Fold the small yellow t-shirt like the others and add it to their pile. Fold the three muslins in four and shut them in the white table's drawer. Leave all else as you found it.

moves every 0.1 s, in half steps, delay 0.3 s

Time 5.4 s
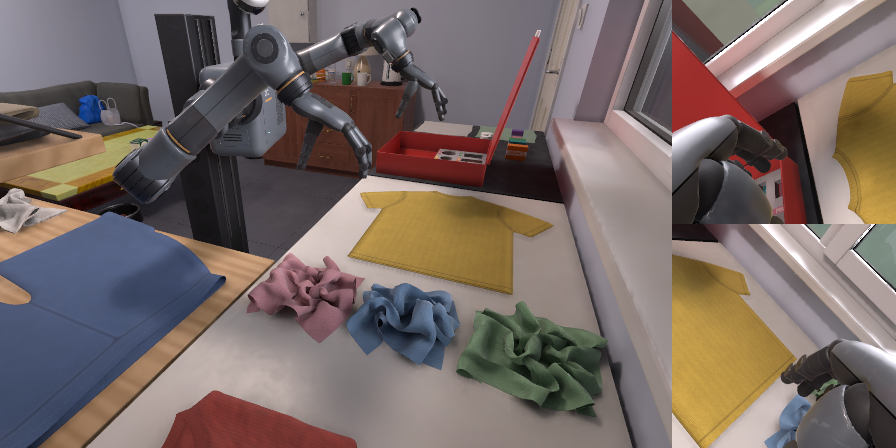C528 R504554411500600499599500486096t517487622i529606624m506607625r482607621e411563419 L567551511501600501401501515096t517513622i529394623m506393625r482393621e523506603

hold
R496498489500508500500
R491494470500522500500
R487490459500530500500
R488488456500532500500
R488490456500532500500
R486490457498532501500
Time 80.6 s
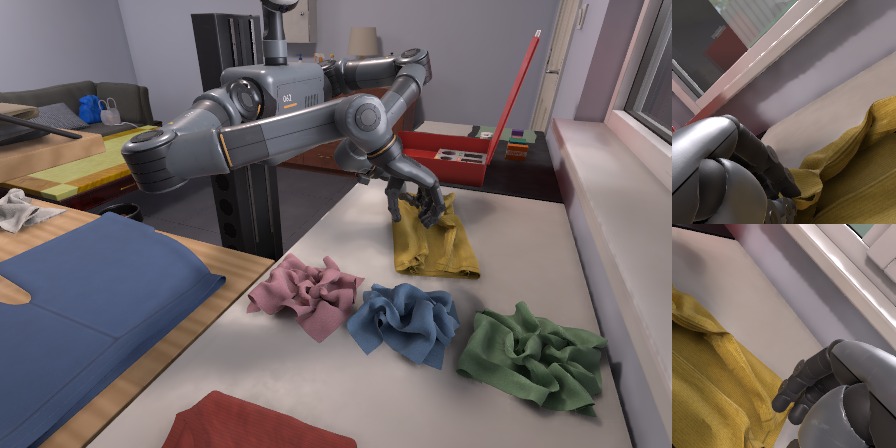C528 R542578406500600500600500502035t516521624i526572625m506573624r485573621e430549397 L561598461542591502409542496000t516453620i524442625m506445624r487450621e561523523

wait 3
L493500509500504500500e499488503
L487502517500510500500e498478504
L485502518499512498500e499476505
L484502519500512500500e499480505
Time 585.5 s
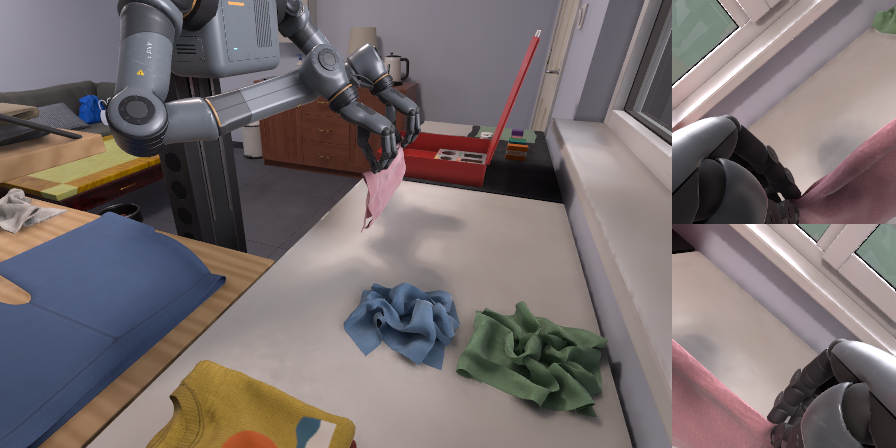C528 R528562434505600498594495465000t516545621i524557624m506557623r487553621e422535405 L550564485504600498410505544000t516457621i524443625m506443624r487449621e509532585

hold
hold
hold
hold
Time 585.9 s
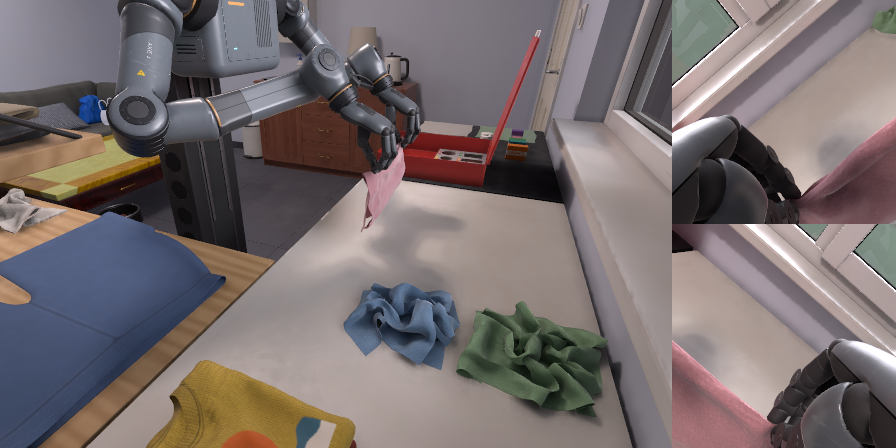C528 R528562434505600498593495464000t516545621i524557624m506557623r487553621e422535405 L549564485504600498410505544000t516457621i524443625m506443624r487449621e509532585

hold
R490504503 L491502505
R479508508 L480506510e496498512
R476508510 L476506510
R476508510 L476504510
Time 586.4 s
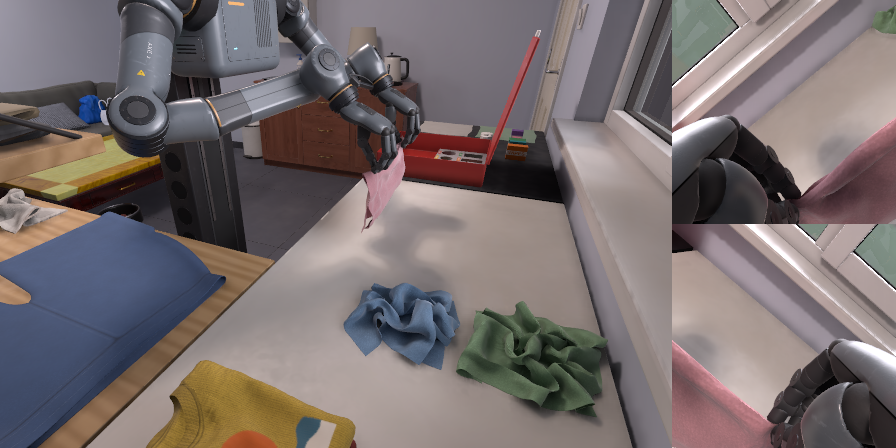C528 R527563434504600498593495464000t516545621i524557624m506557623r487553621e422535405 L549564485504600498411505544000t516457621i524443625m506443624r487449621e509533585

R477508509501500502500e483496499 L477506509501502502500
R478508511e483496499 L478508511
R478508511e482500501 L477508509
R476510510e480500502 L477508509
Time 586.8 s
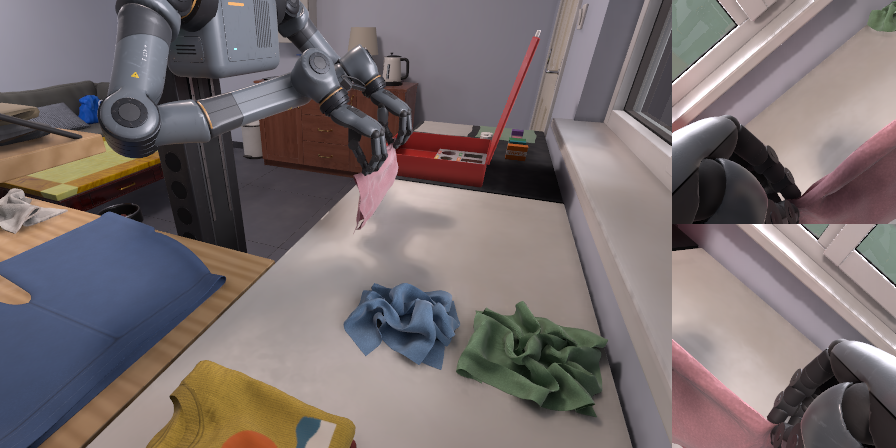C528 R522564437504600498593495464000t516545621i524557624m506557623r487553621e417535405 L544566487504600498411504545000t516457621i524443625m506443624r487449621e507533588

R476508510 L477506509
R480508510501500502500 L479506508501500502500
R495516503 L495514503
R511522496501500502500 L511522496501500502500
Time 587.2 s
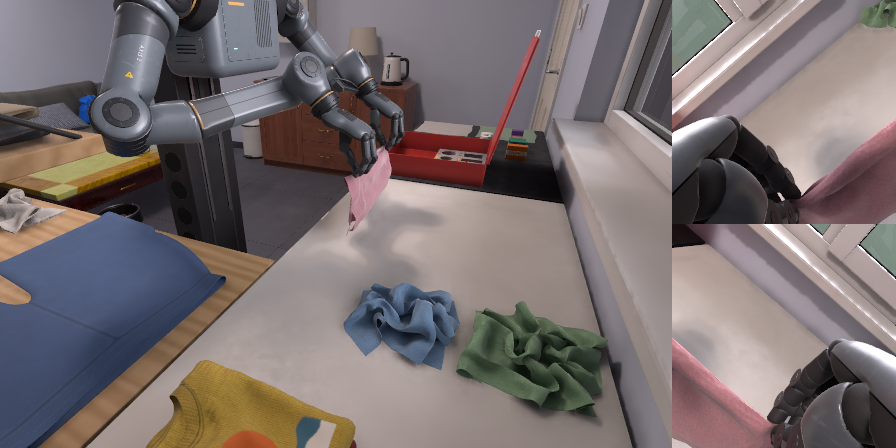C528 R517566439504600498593496464000t516545621i524557624m506557623r487553621e413535406 L539567489504600498411504545000t516457621i524443625m506443624r487449621e504533591

R519524493502500503500 L518524491500500504500
R518522491500500504500 L518522491
R516522492 L518522491501500502500
R517522494501500502500 L517522494502500503500
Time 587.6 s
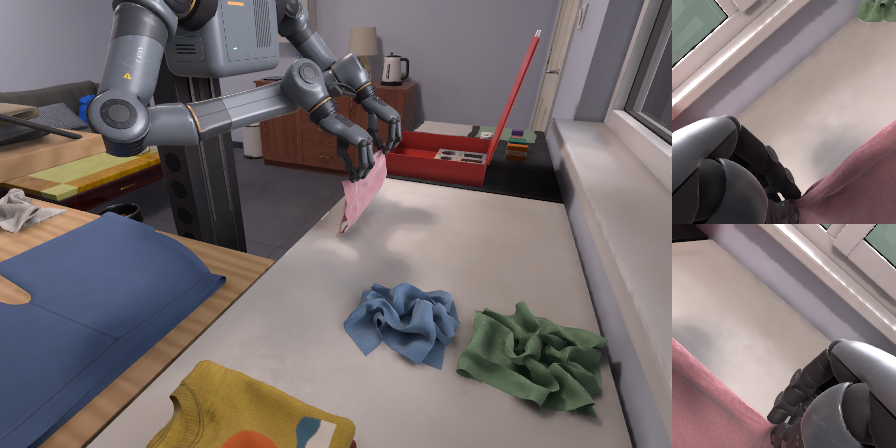C528 R518571439502600500593498464000t516545621i524557624m506557623r487553621e414536406 L539571489502600499411502545000t516457621i524443625m506443624r487449621e504534590

R519520493502500503500 L519520493
R520520490 L522520489501500502500
R522522489501500502500 L520522490502500503500
R520522490502500503500 L520522490502500503500
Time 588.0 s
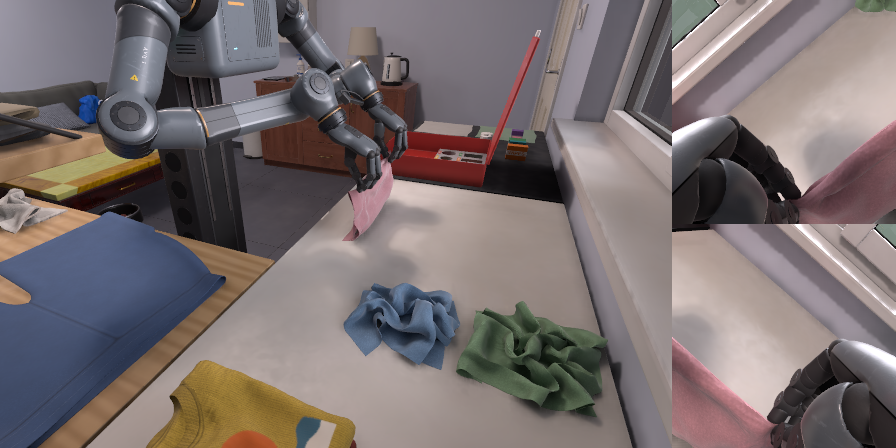C528 R522575437499600500593501464000t516545621i524557624m506557623r487553621e417537407 L544576487500600500411500545000t516457621i524443625m506443624r487449621e505534588

R520520490500500504500 L521520492501500502500
R521520492 L521520492502500503500
R521522492501500502500 L520520490
R520522490502500503500 L522520489499500503500
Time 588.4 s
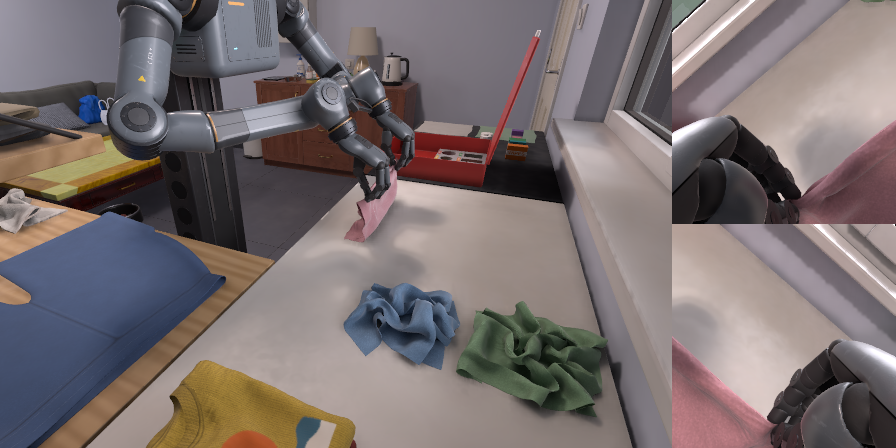C528 R526580435497600501593503464000t516545621i524557624m506557623r487553621e421537408 L548581485497600502411497545000t516457621i524443625m506443624r487449621e506535584

R522520489502500503500 L520522490500500504500
R521520492502500503500 L521520492502500503500
R521520492 L521520492e514496485
R520518490499500503500 L520520490501500502500
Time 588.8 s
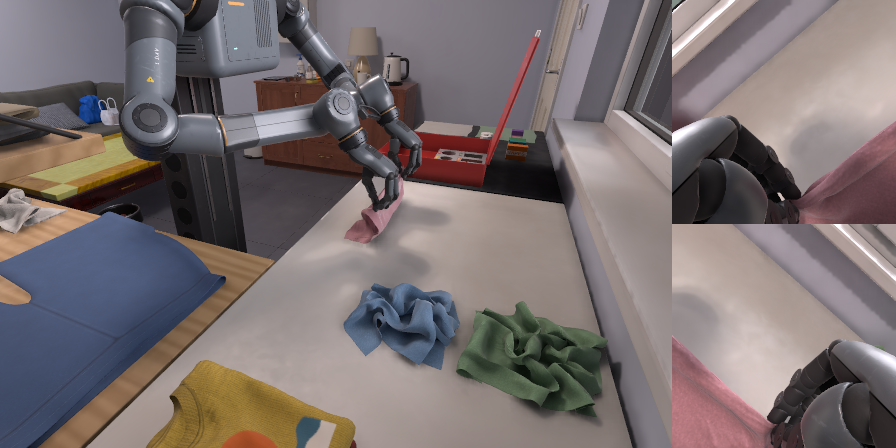C528 R531585433494600502593506465000t516546621i524557624m506557623r487553621e425538409 L553586483494600503411494545000t516457621i524443625m506443624r487449621e508535580

R520518490500500504500 L520520490502500503500
R521518492e523496500 L522518489502500503500
R523520491501500502500 L523518491502500503500
R522520489502500503500 L520518490
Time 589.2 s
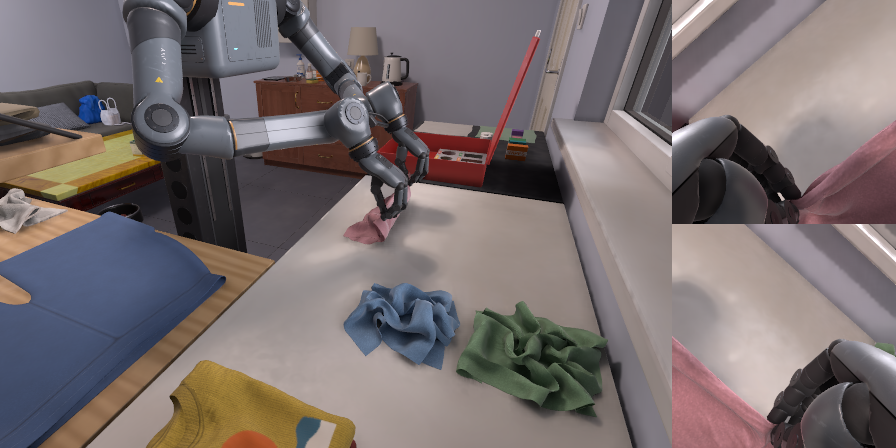C528 R535589431491600503593509465000t516546621i524557624m506557623r487553621e430538410 L557590481492600504411491545000t516457621i524443625m506443624r487449621e511535576

R520520490502500503500 L521518492499500503500
R521518492 L521520492502500503500
R521518492499500503500 L520518490502500503500
R520518490500500504500 L520518490
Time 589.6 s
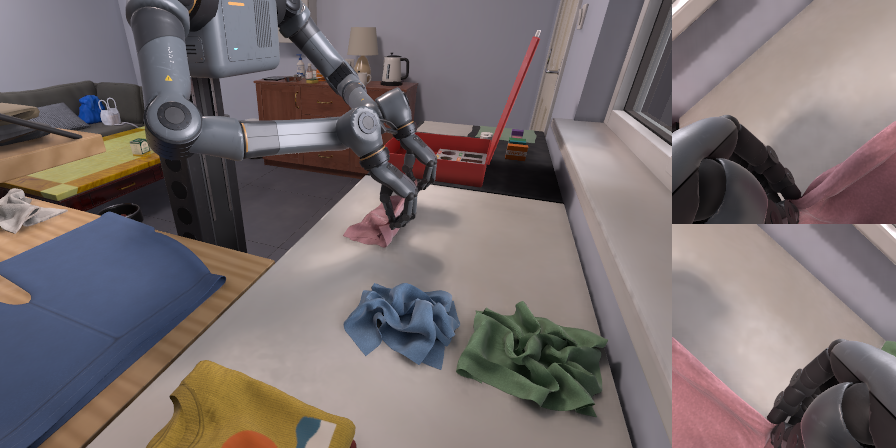C528 R540594429489599504593512465000t516546621i524557624m506557623r487553621e435538410 L562594479489599505411488545000t516457621i524443625m506443624r487449621e512535572

R518516491 L520516490501500502500
R516516492501500502500 L518514491501500502500
R516514492501500502500 L517514494501500502500
R516512492501500502500 L516514492501500502500
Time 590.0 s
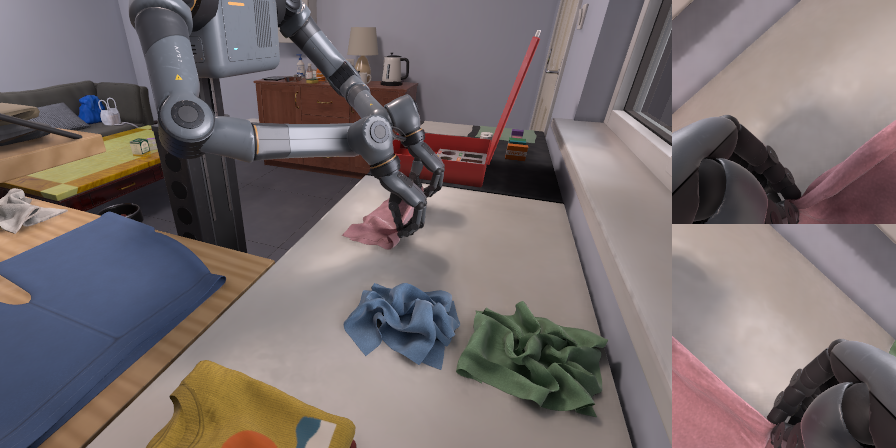C528 R544598427487599505593514465000t516546621i524557624m506557623r487553621e440538412 L566598477487599507412486545000t516457621i524443625m506443624r487449621e514535567

R518514491499500503500 L516514492502500503500
R516512492499502503500 L515514493
R510508497501502502500 L509508495
hold
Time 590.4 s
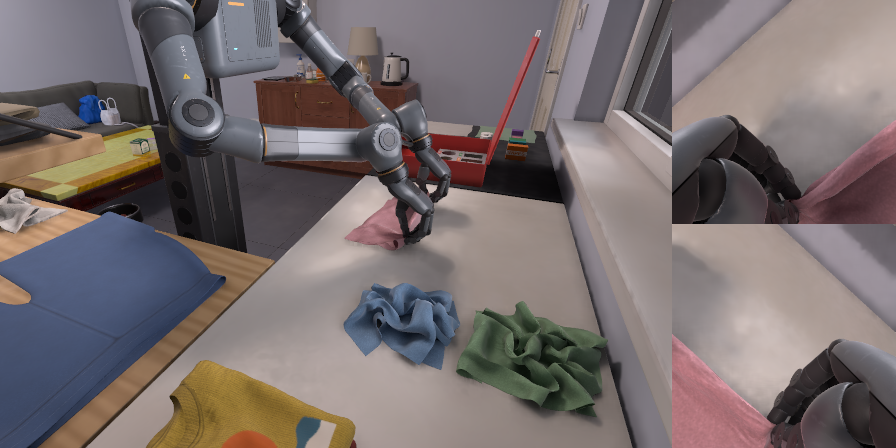C528 R548601425485599505592516465000t516546621i524557624m506557623r487553621e445537414 L570602475485599508412483544000t516457621i524443625m506443624r487449621e515534563

hold
hold
L501500502
hold
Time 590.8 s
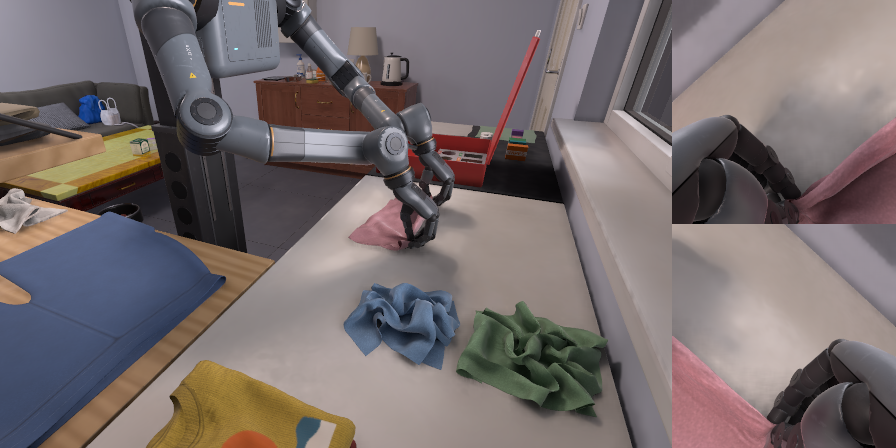C528 R549602425484599506592517464000t516546621i524557624m506557623r487553621e446537414 L571603475485599508412483544000t516457621i524443625m506443624r487449621e516534561

hold
R500502500 L501500502
hold
hold
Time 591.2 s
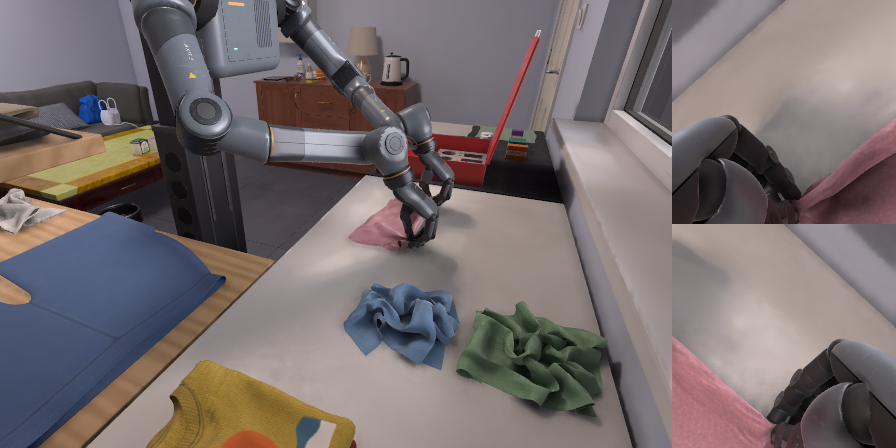C528 R549602425484599506592517464000t516546621i524557624m506557623r487553621e446537414 L571603475485599508412483544000t516457621i524443625m506443624r487449621e516534561

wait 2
R503498501500498500500t505524488i499482493m500492497r500501500 L500500500t505473486i498520491m500509496r500499500
R504498500t503511495i499490496m500496498r500503500 L502502499498500501500t503487494i499511495m500505498r500496500
Rt501495501i500499499m500501500r499506500 L503502498t501503501i500502499m500499500r499493500
R502502499t501489503i500502500m500502501r499506500 L503500498t500509502i500498500m500498500r499493500
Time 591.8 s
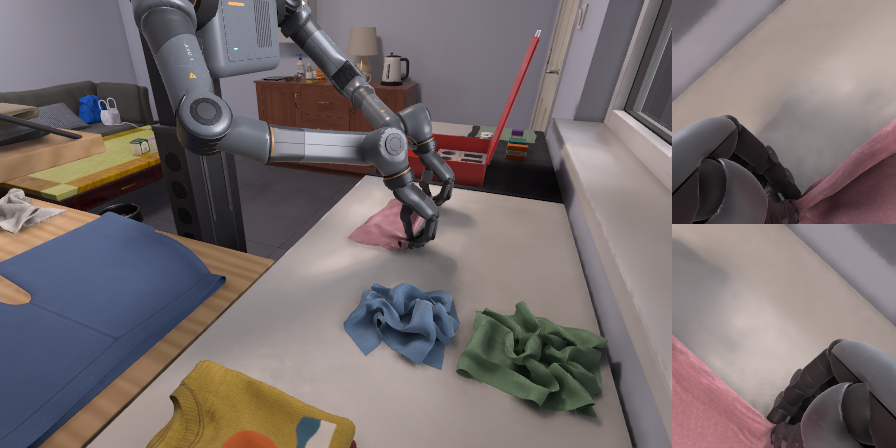C528 R550602425484599506592517465000t516546621i524557624m506557624r487553621e446537414 L571603475485599508412483544000t516457621i524443625m506443624r487449621e516534561

R503502498t501485503i500505501m500505501r499506500 L501500497t500512502i500495500m500495500r499493500
R504500500m500504501 L501502497m500497501r500497500
Ri500504500m500504500r500504500 L503500498t500507501i500496501m500496501r500496500
R504500500499500498500t500499500m500502500 L506500499499500498500t500503500i500497500r500497500
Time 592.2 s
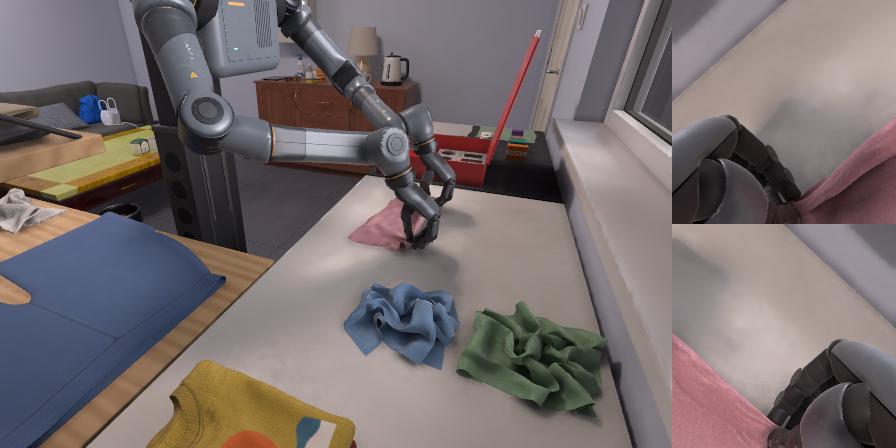C528 R550602424484599506592517465006t517536623i525559624m506559624r486559621e447537415 L572603474484598507412483544007t517464623i525441624m506441624r486441621e516534561

R506500499t500498500i500503500m500503500r500503500 L506500499t500502500i500497500m500497500r500496500
R506498499499500498500 L505500497499500498500i500498500
R505498497t500497500i500503500m500503500r500503500 L505498497t500502500i500497500m500497500r500497500
R505500497501500497500 L505500497499500498500
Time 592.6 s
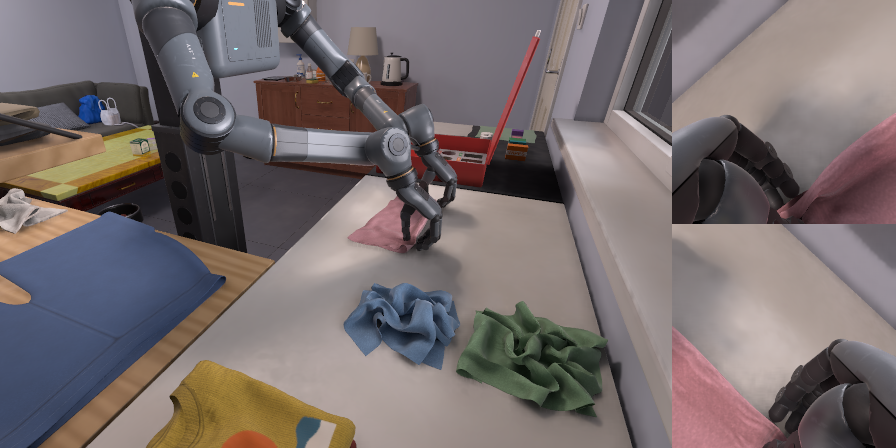C528 R551602424485599505592516465016t517530624i525563624m506563624r486563621e448537415 L573603474485599507412483544018t517471624i525436624m506437625r486437621e516534560

R505500497500500496500t500497500i500503500m500503500r500503500 L505500497498500497500t500503500i500497500m500497500r500497500
R506500499 L505500497
R508500498498500497500 L508498498498500497500
R511498496 L511498496498500497500
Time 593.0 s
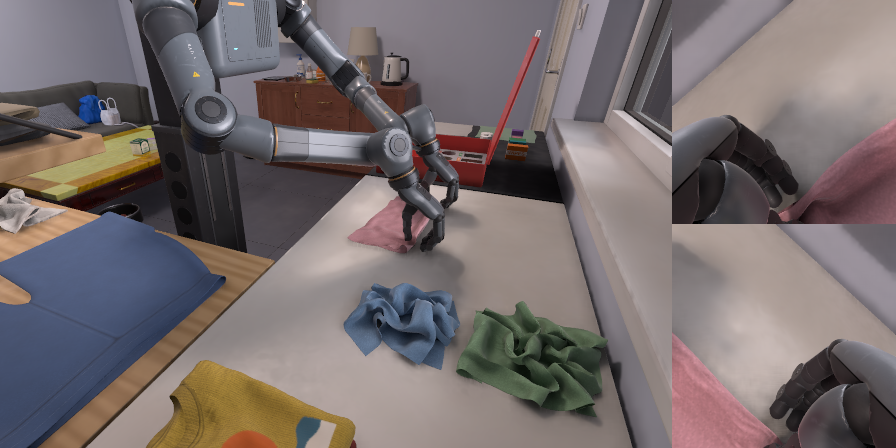C528 R553602423487599505593514465023t517527624i525566625m506566624r486567621e448537415 L574603473487599506412485545023t516473624i525433625m506434625r486433621e516534559

R511498496498500497500 L511498496498500497500
R513498494499498494500 L513498494498500497500
R510498494 L513498494499500494500
R510498494498500497500 L511498496
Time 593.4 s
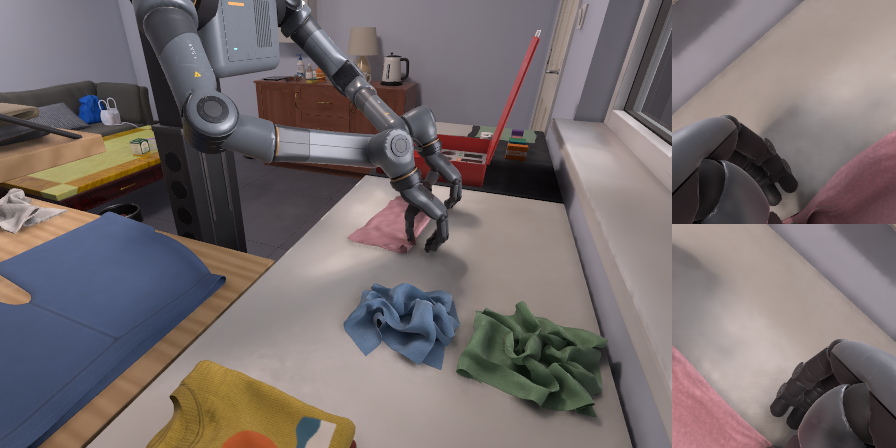C528 R555602423489599504593512465025t517526624i525568625m506568625r486568621e449536416 L577603472489599505412488545026t516474624i525432625m506432625r486432621e516534559

R513498494497500495500 L511498496498500497500
R511496496499500494500t500499500i500501500m500501500r500501500 L511496496497500495500t500501500i500499500m500499500r500499500
R505480497499500494500 L505482497496500493500
R500464500498500492500t500498500i500502500m500502500r500502500 L500466500496500493500t500502500i500499500m500498500r500498500e505494520
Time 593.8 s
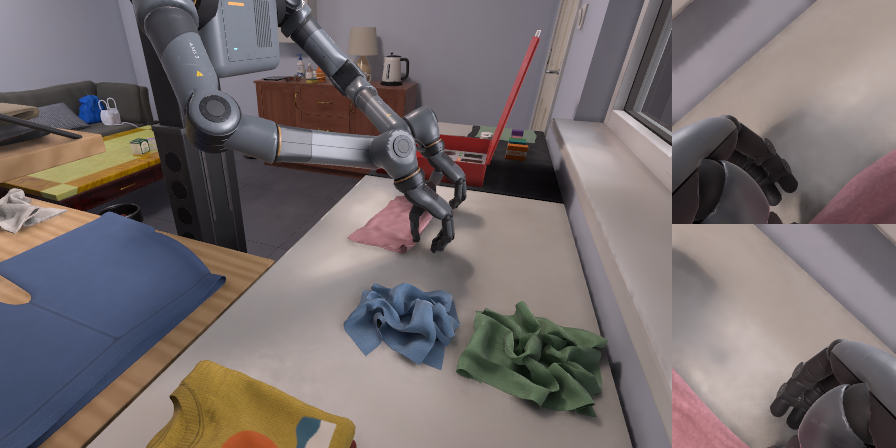C528 R558602421492600502593508465025t517526624i525568625m506568625r486568621e450536416 L580602471492600504411491545026t516474624i525432625m506432625r486432621e516533557

R498458501498502492500i500501500m500501500 L498458501496500493500i500499500
R496460500498502492500i500501500m500501500 L498456504498500492500i500499500
R481464495e474494476 L490464518
R464468491t500499500r500501500 L482468532499500498500i500499500
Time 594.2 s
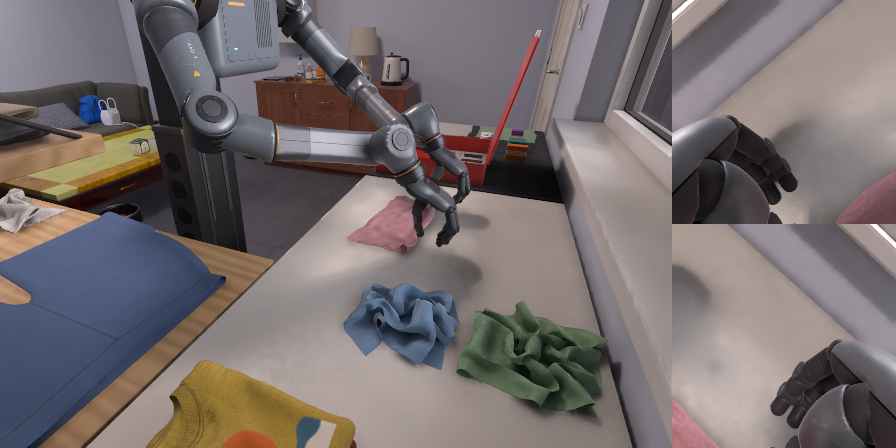C528 R559595421498600501594502465029t517524624i526569625m506569625r485570621e448536414 L580596471497600501411498545028t516476624i526431625m506431625r485430621e517533560

R456470489 L479468538
R456470489i500501500m500501500 L477470539t500501500m500499500r500499500
R456470489 L477470539
R457472491t500499500 L479470538i500499500
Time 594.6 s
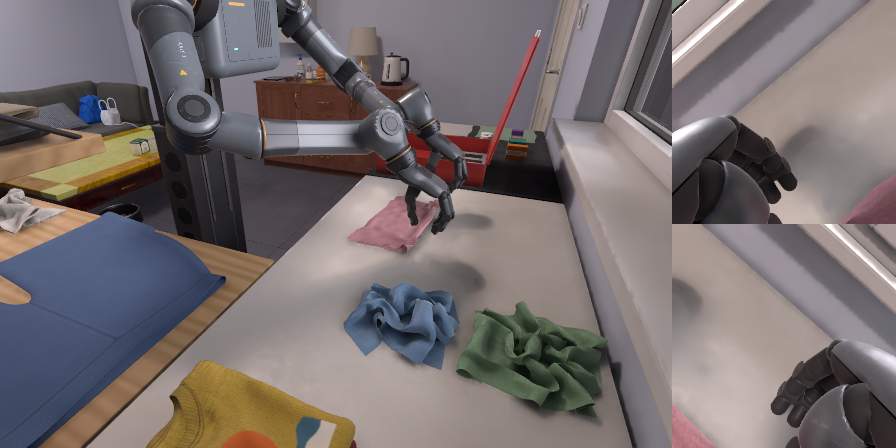C528 R552588419500600500594500465030t517524624i526570625m506570625r485571621e441535409 L577589476500600500411500545030t516476624i526430625m506430625r485430621e516532570

R456470489 L479470538
R456470489m500501500r500501500 L477470539t501501500m500499500r500499500
R458470488 L477470539e492482545
R456470489t500499500i500501500 L479470538e494480544
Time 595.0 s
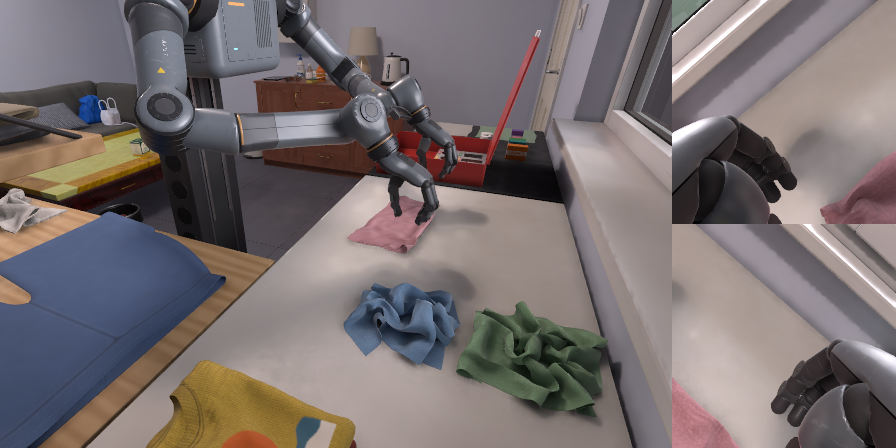C528 R543581417500600500594500465031t517523624i526571625m506571625r485571621e431534404 L572582485500600500411500545031t516477624i526429625m506429625r485429621e514531580

R456470489 L478472537t500501500
R462472490 L478474534
R477482493 L487482522
R492496498
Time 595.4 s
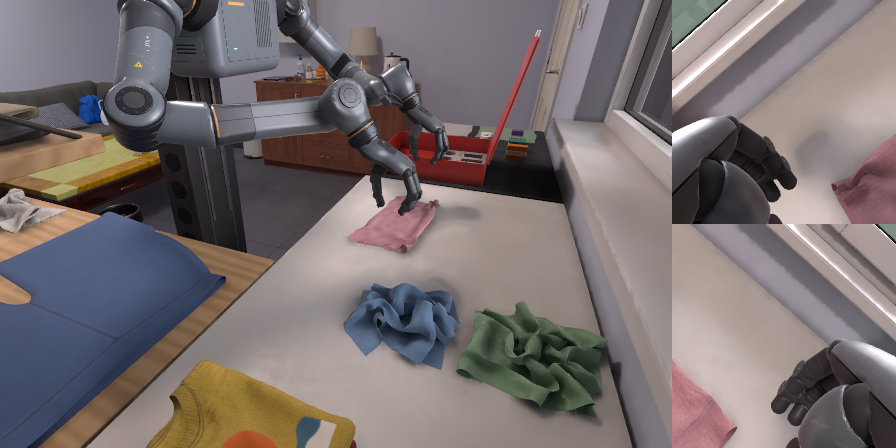C528 R533574415500600500594500465033t517522624i526571625m506572625r485572621e422530401 L567575493500600500411500545033t517478624i526429625m506428625r485428621e511527590

hold
L502502499
hold
hold
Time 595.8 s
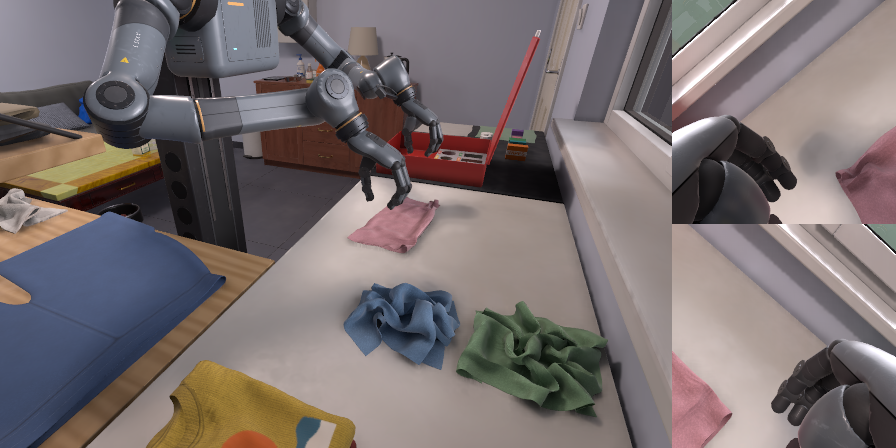C528 R530572414500600500594500465033t517522624i526572625m506572625r485572621e419529399 L566573496500600500411500545033t517478624i526429625m506428625r485428621e511526593

R498498501 L498498501
L498498501
hold
hold
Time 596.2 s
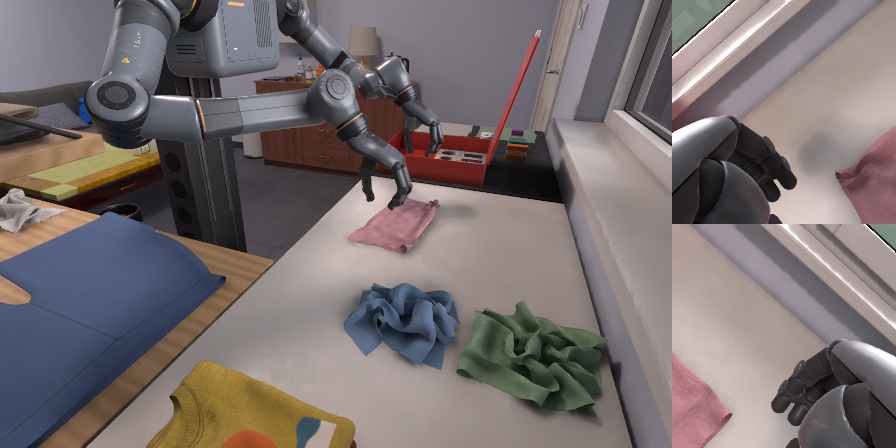C528 R530572414500600500594500465033t517522624i526572625m506572625r485572621e419529399 L566573496500600500411500545033t517478624i526429625m506428625r485428621e511526593

B499500500
B492500500
B480500500
B466500500
B454500500
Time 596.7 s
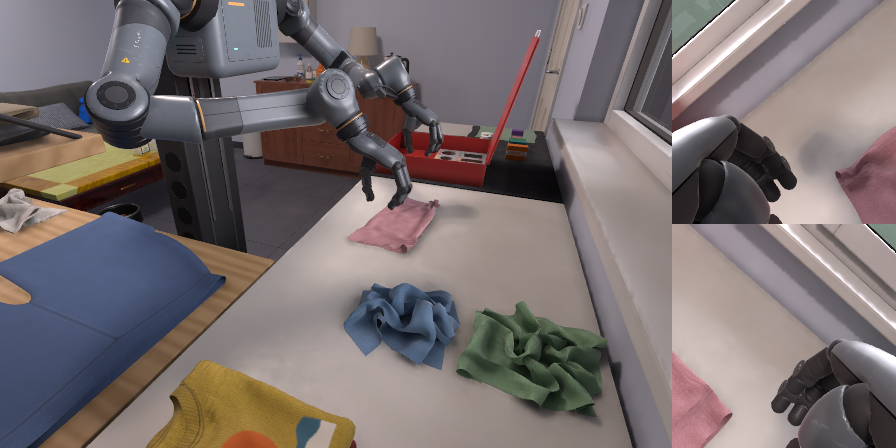C528 R529572414500600500594500465033t517522624i526572625m506572625r485572621e418529400 L565573496500600500411500545033t517478624i526429625m506428625r485428621e509526593

L490494503 B445500500
B441500501
B441500501
B445500500
